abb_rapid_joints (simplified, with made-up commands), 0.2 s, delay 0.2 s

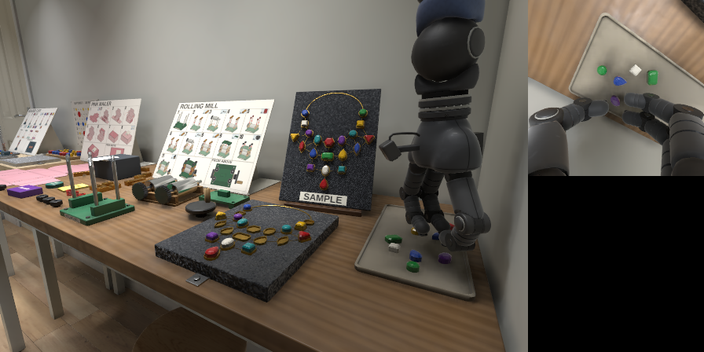R joints -1 95 -121 96 29 -6 121, -195 -845 42, -6 -8 -100, 83 -56 0, 20, tips 0 -22 158, 15 21 160, -15 21 160. Torso joints 945. Base. Camera -388 -424 228, 84 -50 -23, -51 -86 -1
MoveAbsJ [-1.3,94.8,-120.6,96.3,28.6,-5.7,121.2], v10, fine, tool0;
g_MoveTo 20.5;
Set_thumb [0.0,-22.2,158.4];
Set_index [15.2,20.9,159.8];
Set_middle [-15.2,20.6,160.2];
Set_torso [945.4];
Set_base [0.0,0.0,0.0];

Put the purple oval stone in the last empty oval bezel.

MoveAbsJ [-1.7,93.8,-121.0,94.8,29.2,-5.9,121.1], v30, fine, tool0;
g_MoveTo 21.1;
Set_thumb [0.0,-23.0,159.2];
Set_index [15.2,21.0,159.8];
Set_middle [-15.2,20.7,160.2];
